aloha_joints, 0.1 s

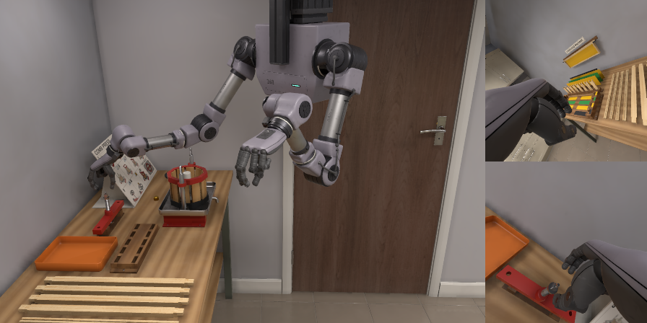R joints 25 16 67 -10 -65 44, 592 -476 175, 0 0 -100, 71 -70 -1, 48, tips 15 15 124, 23 78 126, 5 78 125, -11 40 66, -27 38 59. L joints 15 2 132 -1 -92 -1, 508 288 410, 29 6 -95, -96 0 -29, 22, tips 15 -28 124, 22 -66 126, 5 -65 125, -11 -40 66, -27 -37 60. Torso joints 785. Base. Camera 1122 978 815, -61 -71 -36, -75 66 -3
[0.259, 0.036, 2.299, -0.020, -1.613, -0.020, 0.23, 0.015, -0.028, 0.124, 0.022, -0.066, 0.126, 0.005, -0.065, 0.125, -0.011, -0.040, 0.066, -0.027, -0.037, 0.060, 0.440, 0.275, 1.163, -0.176, -1.127, 0.761, 0.50, 0.015, 0.015, 0.124, 0.023, 0.078, 0.126, 0.005, 0.078, 0.125, -0.011, 0.040, 0.066, -0.027, 0.038, 0.059, 0.785, 0.000, 0.000, 0.000]

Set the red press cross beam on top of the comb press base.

[0.259, 0.037, 2.299, -0.020, -1.613, -0.020, 0.23, 0.015, -0.028, 0.124, 0.022, -0.066, 0.126, 0.005, -0.065, 0.125, -0.011, -0.040, 0.066, -0.027, -0.037, 0.060, 0.439, 0.273, 1.147, -0.180, -1.111, 0.765, 0.45, 0.015, 0.019, 0.124, 0.023, 0.074, 0.126, 0.005, 0.075, 0.125, -0.011, 0.040, 0.065, -0.027, 0.037, 0.059, 0.785, 0.000, 0.000, 0.000]
